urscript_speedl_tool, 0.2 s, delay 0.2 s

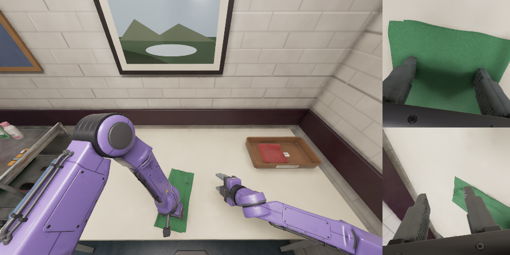R 129 605 287, -32 67 67, 1 71 -71, 48. L -89 744 191, 0 100 0, -98 0 18, 80. Base. Head 0 43. Camera 758, 0 68 73, 100 0 0

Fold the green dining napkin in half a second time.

speedl(in_tool([0.000, 0.000, 0.000, 0.00, 0.00, 0.00]), a=5) # right
rq_move(124) # right
speedl(in_tool([0.108, -0.058, 0.000, 0.00, -0.02, -0.30]), a=5) # left
rq_move(37) # left
set_base([0.000, 0.000, 0.00])
set_head([0.00, 0.00])
